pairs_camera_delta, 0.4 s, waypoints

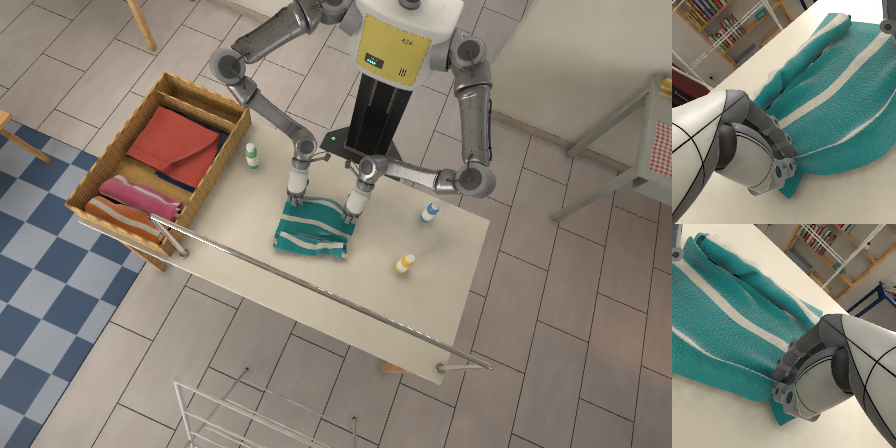R -137 -100 1511, -11 37 92, -22 90 -38, 0, tips 18 47 131, 25 63 135, 6 64 135, -11 59 132. L 47 -37 1510, -11 36 92, 39 -84 38, 0, tips 18 -47 131, 24 -63 135, 7 -61 135, -11 -57 131. Base. Camera 2218, 10 -34 -93

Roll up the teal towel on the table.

R: position x=-6 y=+5 z=-45 rotation rx=-0.7 ry=+0.0 rz=-0.1 grip=-1 thumb thumb_x=+2 thumb_y=+22 thumb_z=-10 index index_x=-3 index_y=-16 index_z=-6 middle middle_x=+0 middle_y=-9 middle_z=-4 ring ring_x=+0 ring_y=+0 ring_z=+0 | L: position x=-6 y=+5 z=-45 rotation rx=-0.7 ry=-0.3 rz=+0.0 thumb thumb_x=+2 thumb_y=-23 thumb_z=-11 index index_x=-2 index_y=+19 index_z=-8 middle middle_x=-1 middle_y=+9 middle_z=-4 ring ring_x=+0 ring_y=+1 ring_z=+0 | base forward=+0 left=+0 turn_left=+0.0
